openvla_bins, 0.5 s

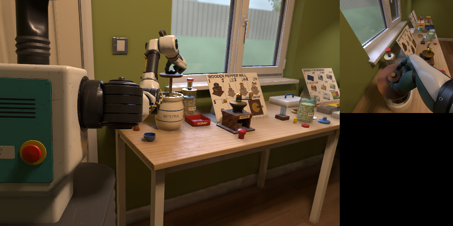R 10 -211 1290, -36 53 77, 86 -12 49, 23, tips 15 21 124, 15 72 125, 7 45 62, -10 43 56, -22 42 51. Base. Camera 461, 4 -96 -28

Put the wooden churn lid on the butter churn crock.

125 184 144 128 128 128 20 128 128 128 128 128 128 128 128 128 128 128 128 128 128 128 128 128 128
